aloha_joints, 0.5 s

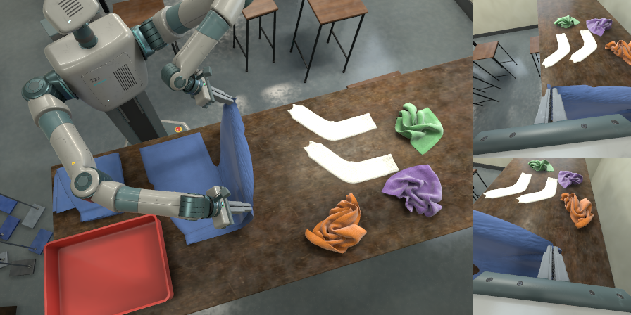R joints 90 6 -82 51 -78 59 -28, 825 122 164, 23 60 -76, 93 -36 0, 3. L joints 136 35 -120 133 -80 102 -27, 473 306 266, 23 60 -77, 93 -36 0, 4. Torso joints 718. Base. Camera 1048 -39 1238, -34 21 -91, 60 80 -4
[2.371, 0.605, -2.090, 2.322, -1.397, 1.785, -0.465, 0.03, 1.565, 0.098, -1.437, 0.890, -1.354, 1.030, -0.486, 0.02, 0.718, 0.000, 0.000, 0.000]

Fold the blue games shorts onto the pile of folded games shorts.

[2.371, 0.604, -2.090, 2.321, -1.396, 1.786, -0.464, 0.00, 1.565, 0.098, -1.437, 0.891, -1.355, 1.030, -0.485, 0.02, 0.718, 0.000, 0.000, 0.000]
